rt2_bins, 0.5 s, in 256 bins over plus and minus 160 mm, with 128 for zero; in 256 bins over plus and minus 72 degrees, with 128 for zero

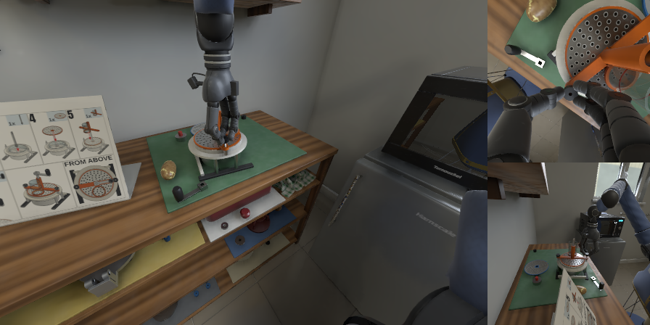R 576 -45 156, 0 1 -100, 83 -56 0, 14, tips 0 -19 175, 15 17 177, -15 19 178. Base. Camera 139 -20 387, 78 -15 -61, -20 -98 0

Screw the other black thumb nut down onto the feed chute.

0 128 128 118 128 128 128 255 128 129 128 128 129 129 128 128 128 128 128 128
